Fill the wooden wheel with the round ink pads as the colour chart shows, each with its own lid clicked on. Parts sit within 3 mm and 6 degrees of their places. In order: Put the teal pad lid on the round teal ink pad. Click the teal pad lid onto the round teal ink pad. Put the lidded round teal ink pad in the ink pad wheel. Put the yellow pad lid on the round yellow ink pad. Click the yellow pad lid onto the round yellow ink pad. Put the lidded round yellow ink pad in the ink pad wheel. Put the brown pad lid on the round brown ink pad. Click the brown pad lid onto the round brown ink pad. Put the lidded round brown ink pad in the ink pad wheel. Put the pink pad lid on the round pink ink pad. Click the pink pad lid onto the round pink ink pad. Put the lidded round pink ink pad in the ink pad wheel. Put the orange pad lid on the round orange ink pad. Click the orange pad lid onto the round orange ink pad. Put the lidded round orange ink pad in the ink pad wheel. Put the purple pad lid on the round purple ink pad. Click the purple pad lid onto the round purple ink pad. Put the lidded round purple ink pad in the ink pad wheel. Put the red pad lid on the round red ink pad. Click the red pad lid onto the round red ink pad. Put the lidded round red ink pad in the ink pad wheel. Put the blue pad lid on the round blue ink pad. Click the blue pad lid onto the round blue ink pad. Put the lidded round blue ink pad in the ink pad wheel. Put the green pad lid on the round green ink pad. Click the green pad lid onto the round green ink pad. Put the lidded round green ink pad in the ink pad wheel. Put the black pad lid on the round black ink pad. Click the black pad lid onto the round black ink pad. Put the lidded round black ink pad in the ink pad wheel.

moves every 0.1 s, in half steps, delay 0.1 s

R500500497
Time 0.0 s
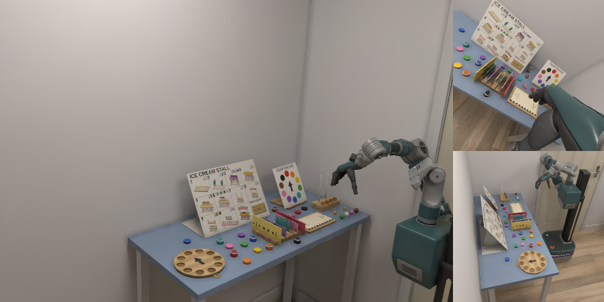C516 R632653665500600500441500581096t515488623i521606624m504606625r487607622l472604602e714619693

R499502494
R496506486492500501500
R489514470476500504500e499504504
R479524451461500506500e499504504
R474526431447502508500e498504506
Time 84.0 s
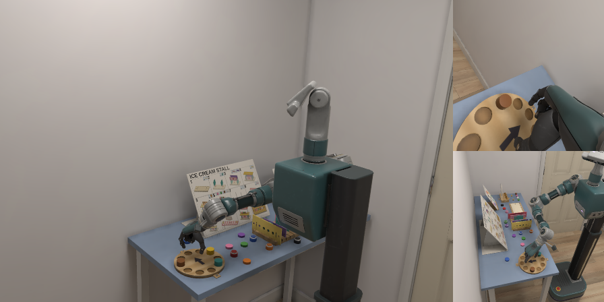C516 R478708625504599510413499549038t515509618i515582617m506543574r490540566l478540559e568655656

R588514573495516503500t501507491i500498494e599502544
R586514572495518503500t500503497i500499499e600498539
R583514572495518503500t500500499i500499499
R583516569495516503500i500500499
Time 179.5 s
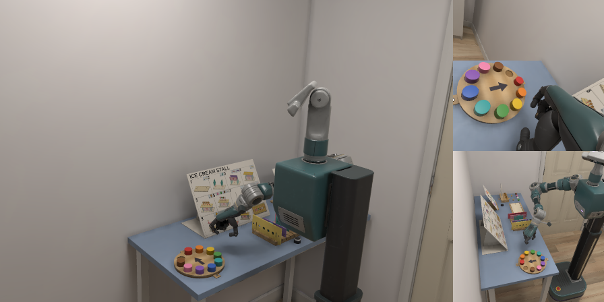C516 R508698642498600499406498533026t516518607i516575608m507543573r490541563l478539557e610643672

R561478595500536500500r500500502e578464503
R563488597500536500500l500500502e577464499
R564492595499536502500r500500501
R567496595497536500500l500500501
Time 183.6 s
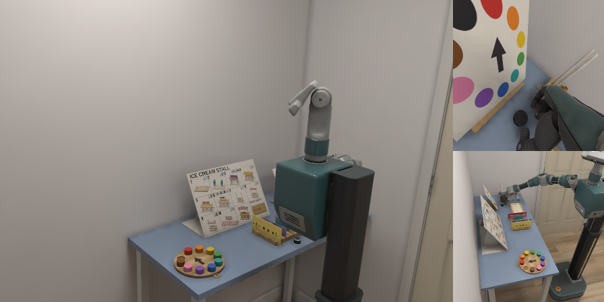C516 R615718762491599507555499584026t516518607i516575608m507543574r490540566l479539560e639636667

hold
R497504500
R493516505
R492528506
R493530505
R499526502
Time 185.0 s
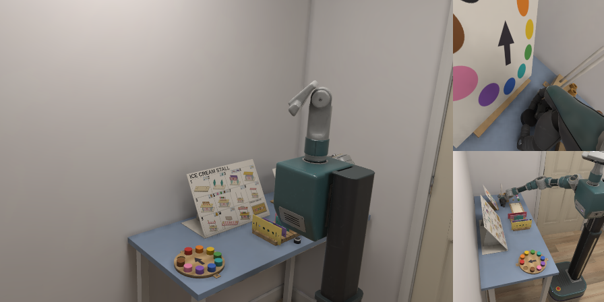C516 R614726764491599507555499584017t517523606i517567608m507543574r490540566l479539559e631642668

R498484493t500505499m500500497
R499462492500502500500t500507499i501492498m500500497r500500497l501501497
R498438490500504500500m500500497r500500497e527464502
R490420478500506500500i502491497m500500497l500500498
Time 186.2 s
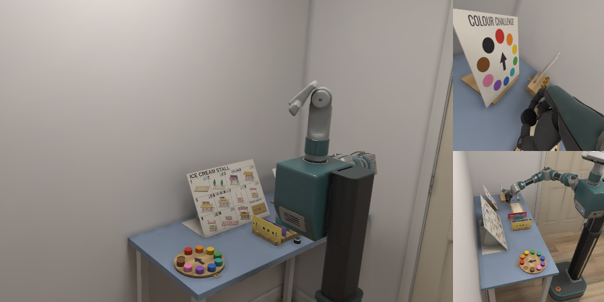C516 R599699736492599509565498576016t517524607i518567609m507544564r490542557l478541552e651627663

R463500388500510500500
R468500385500510500500
R475502383498510499500
R482500384497510500500
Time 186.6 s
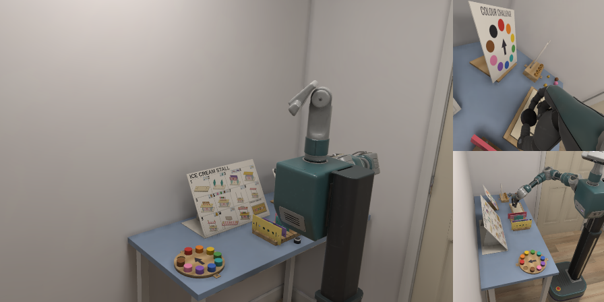C516 R592698714492599510570498571016t517524607i518567609m507544563r490542556l478541551e653626662

R486502382497508500500
R494504383498510499500
R498508381498510499500
R500518385500510500500
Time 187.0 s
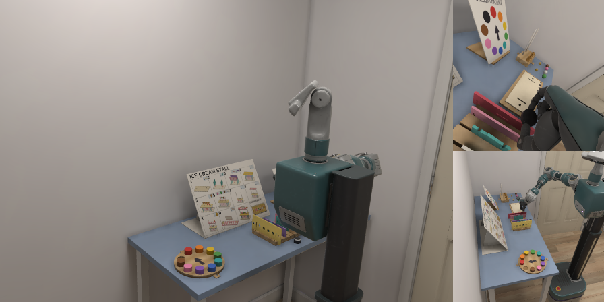C516 R590699694493599510574498567016t517524607i518567609m507544563r490542556l478541551e653628661

R499534392500508500500e487526503
R498548412497508500500
R499554439497508500500
R501552464
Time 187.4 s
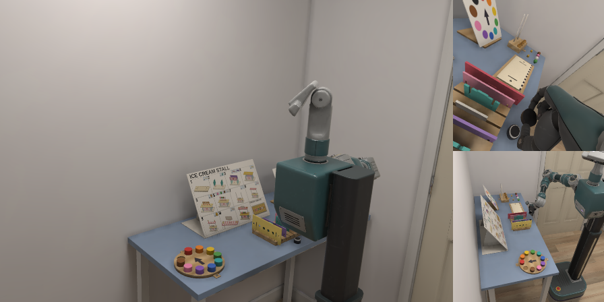C516 R590706671493599510579499562016t517524607i518567609m507544563r490542556l478541551e650635661

R501542483500504500500
R501526493
hold
hold
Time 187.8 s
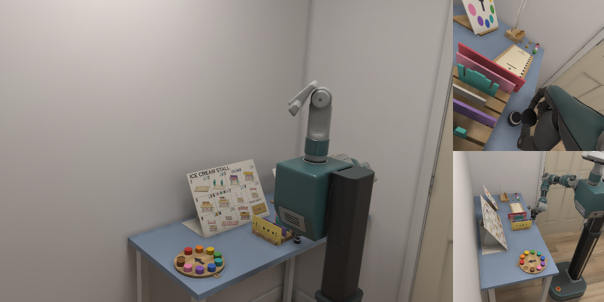C516 R590714668494599510580499559016t517524607i518567609m507544563r490542556l478541551e648638661

hold
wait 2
R500500500
hold
hold
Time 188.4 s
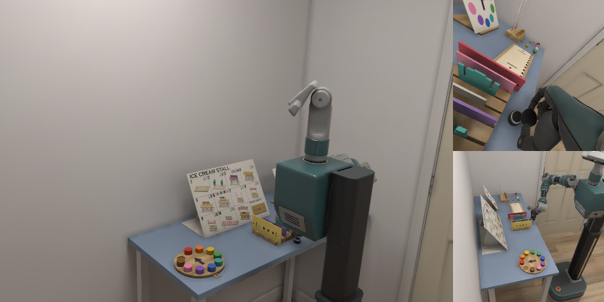C516 R590714668494599510580499560016t517524607i518567609m507544563r490542556l478541551e648638661

hold
R494508508
R490518518
R489524519
R494524510
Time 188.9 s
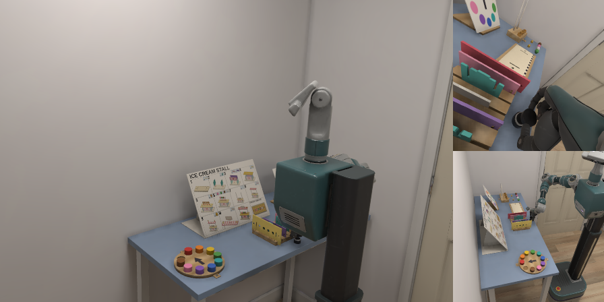C516 R589717672494599510580499559016t517524607i518567609m507544563r490542556l478541551e647640661

R497520503
R500516500
R500514497
R500512497t500504498i500493497r500501500
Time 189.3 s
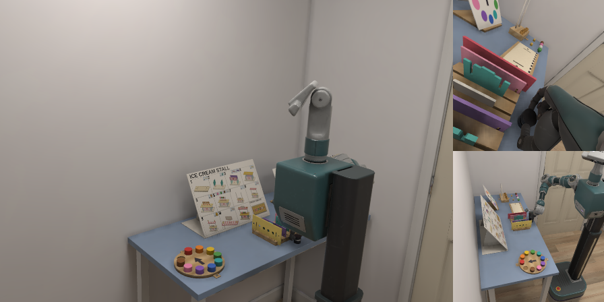C516 R589721672494599510580499560016t517524607i518567609m507544563r490542556l478541551e646641661

Rt500501499i500498499
R500500497t500499500i500501500r500499500
R500498497t500498500i501501500r500499500
R500494497t499497500i500502500
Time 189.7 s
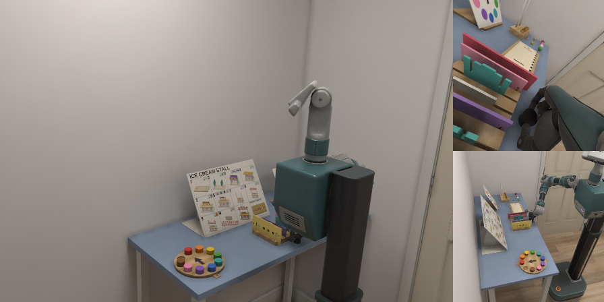C516 R589722672494599510580499560018t517523607i518569608m507544563r490541556l478541551e646642661

R500482497t500497500i500502500
R503470500t499495500i499507500m500500502r500500501l500499501
R520476514m500499506r500499502l500499504
R536492525t499498500i499504499m500498507r500499506l500499503
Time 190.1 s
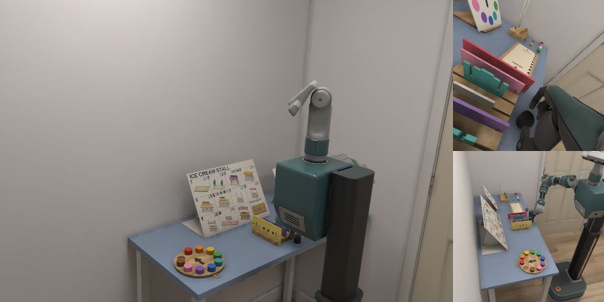C516 R590718673494599510580499560026t517518607i517575609m507544565r490541558l478541553e648639661

R530510520i499501499m500499507r500499504l501498504
R513522506m499500505l501498503
R501538498m499501504r500500502l501499503e490510502
R500554497r500500502
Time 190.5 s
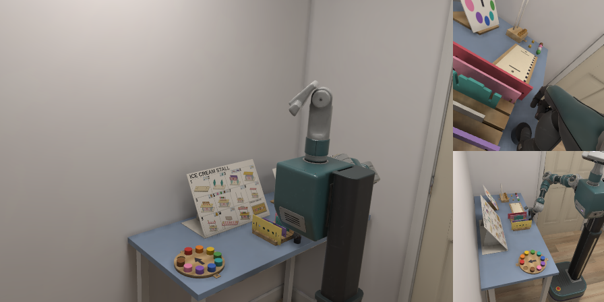C516 R593719676492599511580500560024t515520605i516576608m506543573r490540562l479538557e651637660

R504554498r500500502l500500502
R508548499t502496502r500500502
R499504507500500500500t503495503i500499500r500500502
Rt502495504r500500502
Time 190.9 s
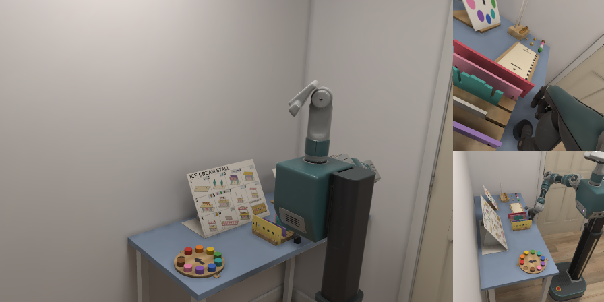C516 R593720676489599508580504560023t516521605i516575608m506544574r490540565l478538559e652635660

Rt501495503
Rt501498502
R497508495
R498508496501500496500t500497502i500501500
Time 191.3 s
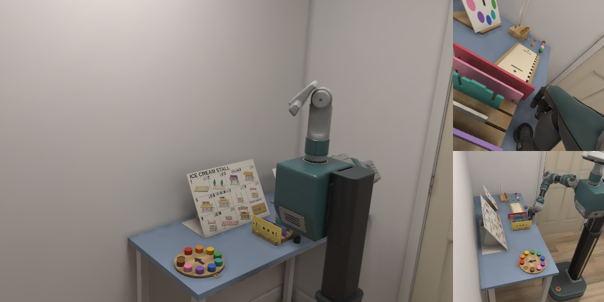C516 R593719677489599510580503560024t517520606i516575608m506544574r490540566l478538559e651636660

R497504497502500491500t500496502
R495498496503502487500
R495494496t500496502
R492490491501500496500
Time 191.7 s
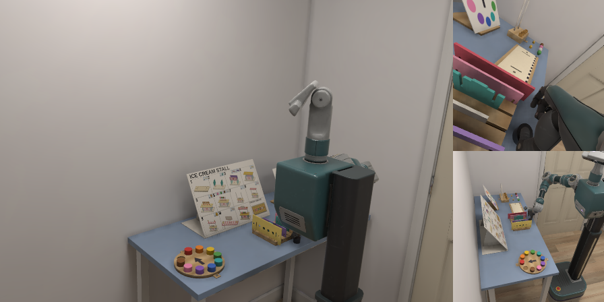C516 R593719677495599511580498559027t517518607i516576608m506544574r490540566l478538559e649638661

R478492474
R468494463t500501499
R477498471
Rt499502499
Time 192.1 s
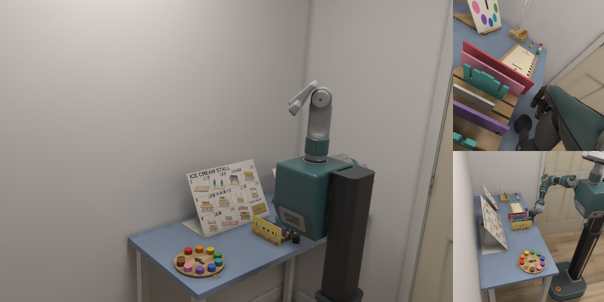C516 R588718672495599511580498560028t517517607i516576608m506544574r490540566l478538559e646641661

hold
hold
hold
R495498496
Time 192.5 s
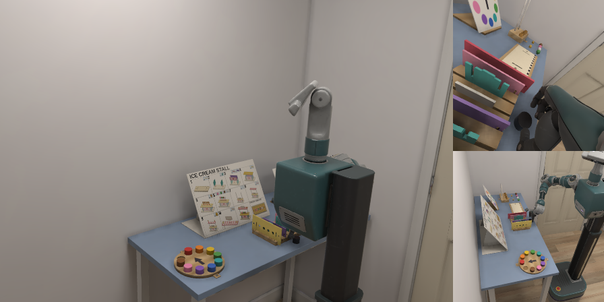C516 R588718672495599511580497560027t516518607i516576608m506544574r490540566l478538559e646641661

R493500496
R494512498
R497522497
R500526497
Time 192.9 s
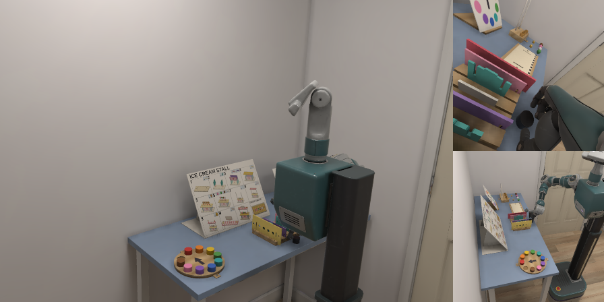C516 R587720672495599511580497560027t516518607i516576608m506544574r490540566l478538559e644643661

R500520497t500503499i500497500
R500514497t501509499i501492500
Rt501512499i501488500
Rt501509500i501488500
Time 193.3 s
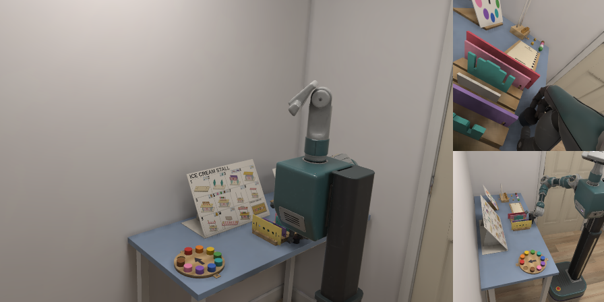C516 R587723672495599511580497560016t517525606i517569608m506544574r490540566l478538559e644644661

Rt500500501i500499499
Rt500498499i501497497m500500499r500500499l501501499
R498498499t500502498i501495496m501500497r500500497l501501498
R498486499t500504497i501493497l501501497e502488504
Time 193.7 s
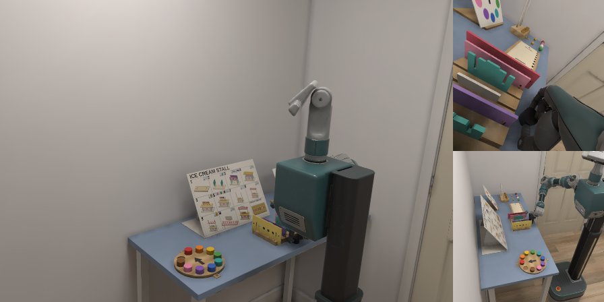C516 R587723672495599511580497560017t517523607i517568607m506543573r490540565l479539559e644644661

R498470499500498500500t500506498i501493498m500500497r500500497e506480505
R500448497500490500500t500507498i501492498m500500497r500500497l500500498e516468503
R500430497500484500500i501491498m500500497r500500497l500500498
R496406499500476500500m500500497r500500497l500500498
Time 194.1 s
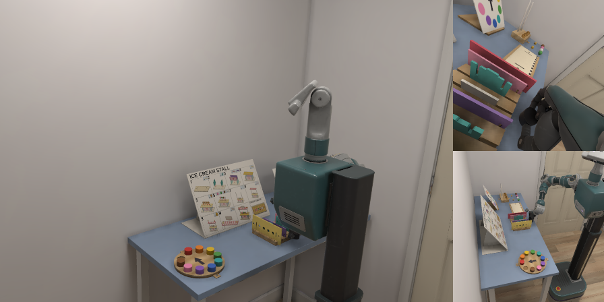C516 R587716672495599510578498563015t517525606i517567607m506544569r490540562l479540555e645641662

R489392501500472500500m500500497r500500497l500501498
R471392507500468500500
R450406513500468500500m500500497r500501498l500501498
R420440521500468500500e461494525
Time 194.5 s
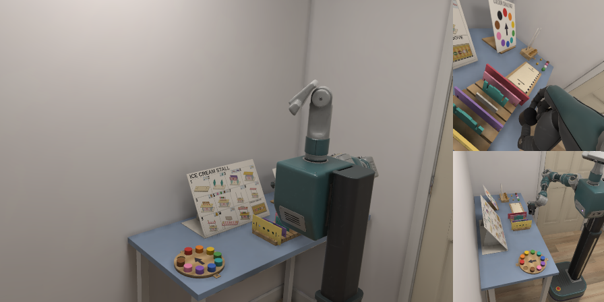C516 R582693674492599509561498579015t517525607i517567608m506544565r490540558l478541553e649631663

R399474528500468500500
R385496529500468500500m500501498r500501499l500501499
R384500523500468500500
R383500515502468501500
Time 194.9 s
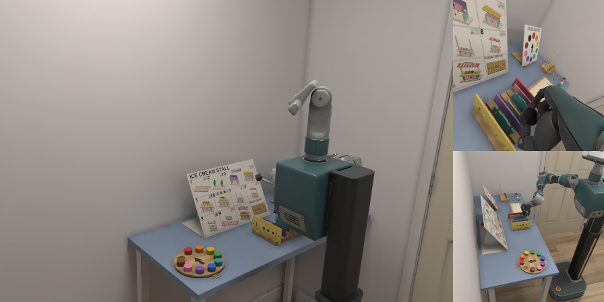C516 R559690679491599506542498591016t517525607i517567608m506544563r490541557l478542551e634635669

R383500509502468501500t501506497r499501499e420514521
R382500501502468501500e415510518
R383500494502468501500e416510513
R383500484500470503500e415512508
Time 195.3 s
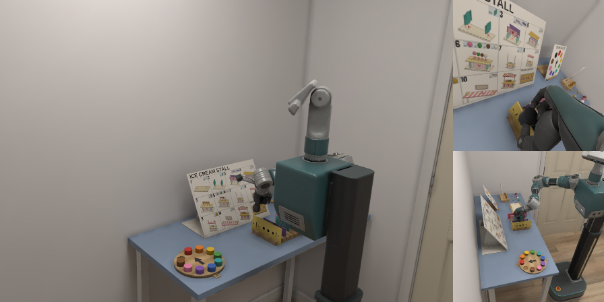C516 R535690680490599505520497598016t518525607i517567608m506545562r490542556l478542551e616638673

R384498476499470502500e415508505
R388498466500468500500e415506499
R390498457502468501500e416506495
R395500448502468501500e417504490
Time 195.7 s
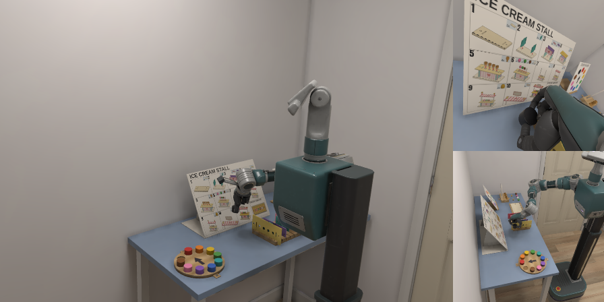C516 R512690674489599502498498600016t518525607i517567608m506545562r490542556l478542551e598639673

R397500443500468503500
R402500434499468502500
R408500426500468500500
R413498420500468500500e424500476
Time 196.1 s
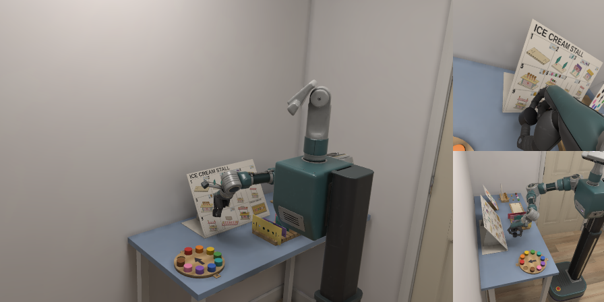C516 R494690663489599500479498598016t518525607i517567608m506545562r490542556l478542551e586640670

R417498415500468500500e428498474
R421498411499468502500e431500471
R428502406499468502500e434504466
R433508405500468503500e437504463
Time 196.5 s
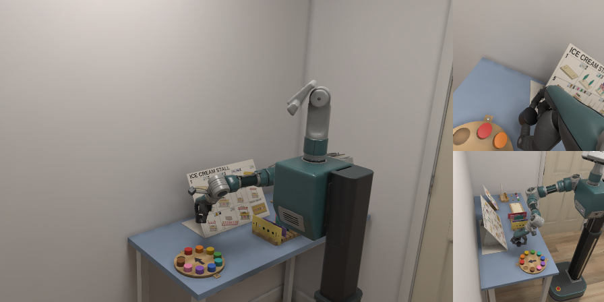C516 R476690643489599496455498589016t518525607i517567608m506545562r490542556l478542551e567641663

R439518408502470501500e444510461
R454550428500470500500e464524465
R470580452500470500500e488534474
R488588480499474502500e506534487
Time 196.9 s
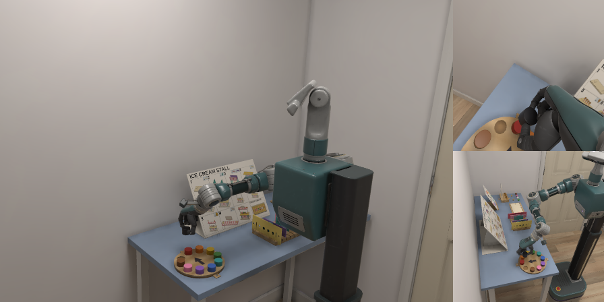C516 R466696629490599495439498579016t518525607i517567608m506545562r490542556l478542551e559643657

R498576493499480502500t499506497r500501499e514528493
R503556500499486502500e514520499
R503538500500490500500
R500518500
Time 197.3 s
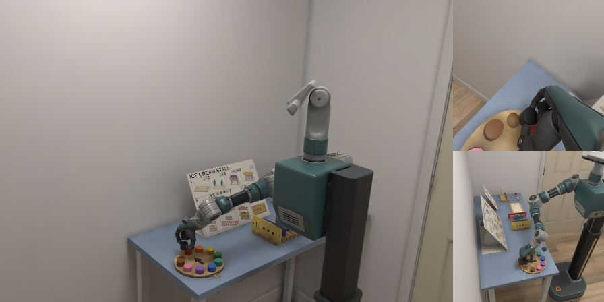C516 R465711627490599493428498570016t517525607i517567608m506545562r490543556l478542551e560649655

R501506498
hold
hold
R492504491502500501500
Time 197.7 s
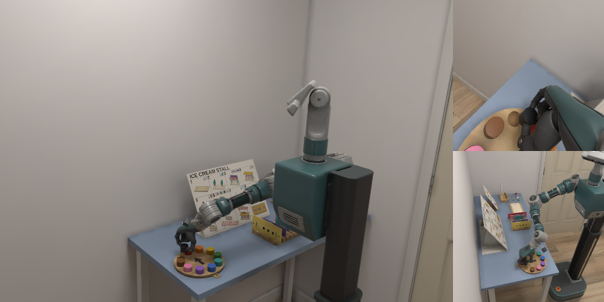C516 R465712627491599493428498569016t517525607i517567608m506545562r490543556l478542551e561649655

R484512482504500501500
R483520480
R489526488503500500500
R497526495
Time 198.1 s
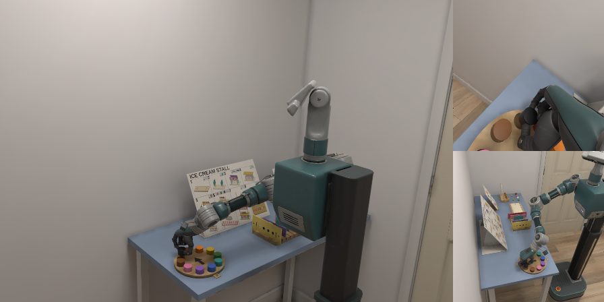C516 R463715625490599495428496569016t517525607i517567608m506545562r490543556l478542551e558651652

R500522497
R500520497
R500518497
R500512497
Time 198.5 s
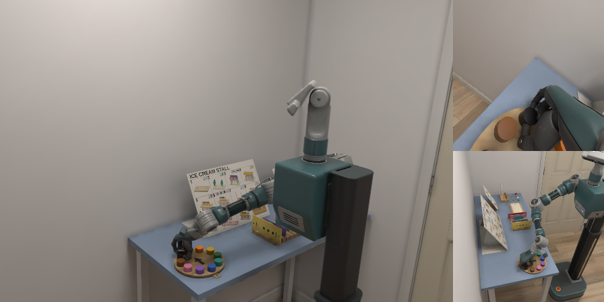C516 R462720625490599496428496569016t516525606i517567608m506545562r490543556l478542551e558654649

R501506496
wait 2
Rt500503499i501495498
R500502497t500500501i500499500
Rt500499500i500501500
R500498497t500498500i500501500
R501488496t500497500i500502500
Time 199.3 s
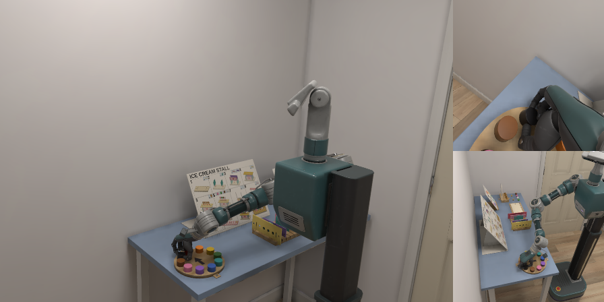C516 R463720625490599495428496569017t516525606i517569608m506545562r490543556l478542551e558654649

R504472495t500497500i500502500e499482510
R512454495t499493500i499507499m500499504r500499504l501498502e503476518
R524442494t500496500i499505499m500499506l500499503e509474526
R540432489m500501507r500498507l501498506e520474532
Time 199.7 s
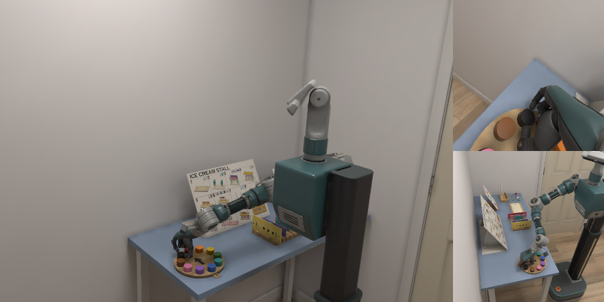C516 R463715624490599495428496569023t516520606i517572608m506544563r490542556l478541551e558651651

R551424488m500500506e525470536
R551430485m500500505r500500503l500500503
R543444489m500499504r500500502l500500502
R530460492r500500502l500500502
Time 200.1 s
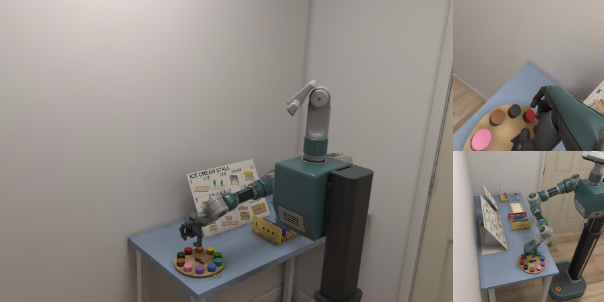C516 R472701622490599496428496569026t516518606i516575607m506544572r490541563l479539557e563646658

R521474494
R511488493r500500502
hold
hold
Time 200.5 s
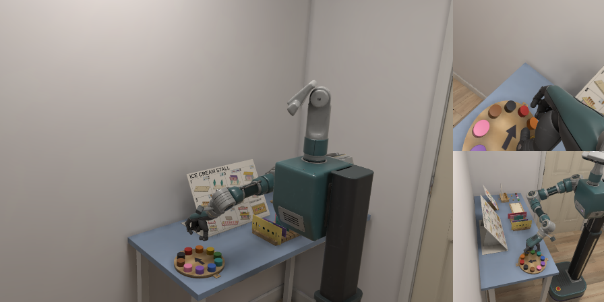C516 R477695621490599495428496569026t516518606i516575607m506543574r490541566l478539559e565644660

hold
hold
hold
R498500496
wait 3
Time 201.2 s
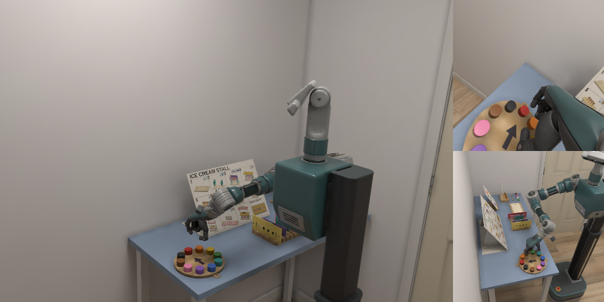C516 R477696621490599495428496569026t516518606i516575607m506543574r490541566l478539559e565644660

hold
hold
hold
hold
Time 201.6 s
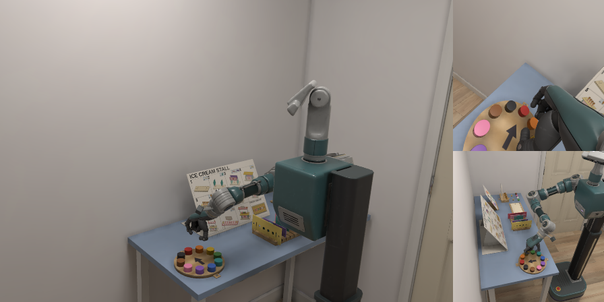C516 R477696621490599495428496569026t516518606i516575607m506543574r490541566l478539559e565644660

hold
hold
hold
hold
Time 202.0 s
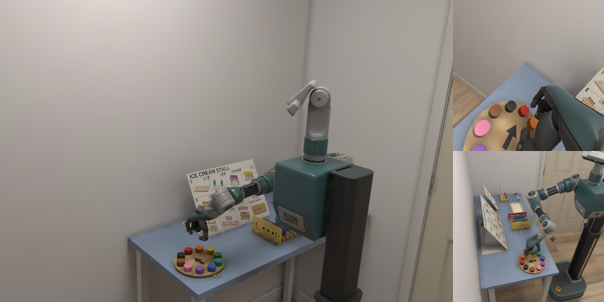C516 R477696621490599495428496569026t516518606i516575607m506543574r490541566l478539559e565644660

done
